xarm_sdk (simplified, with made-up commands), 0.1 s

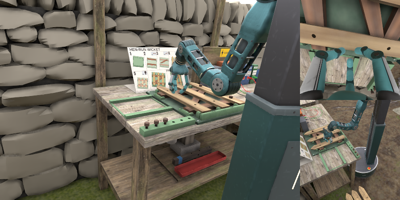R 466 156 76, 1 -1 -100, -100 -8 -1, 30, tips 0 -23 152, 20 12 152, -20 12 153. Base. Camera -528 431 388, 93 -12 -35, -11 -99 6
arm.set_servo_cartesian([465.9, 155.9, 76.3, -179.6, -0.4, -85.7])
arm.set_gripper_position(174)
arm.move_thumb(0.0, -23.4, 152.5)
arm.move_index(20.3, 11.7, 152.2)
arm.move_middle(-20.2, 11.7, 152.7)
base.move(0.0, 0.0, 0.0)

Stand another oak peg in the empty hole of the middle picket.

arm.set_servo_cartesian([403.4, 185.6, 76.1, -179.9, -0.2, -80.4])
arm.move_thumb(0.0, -23.5, 152.5)
arm.move_index(20.1, 11.5, 152.3)
arm.move_middle(-20.0, 11.5, 152.7)
base.move(0.2, 0.0, 0.0)
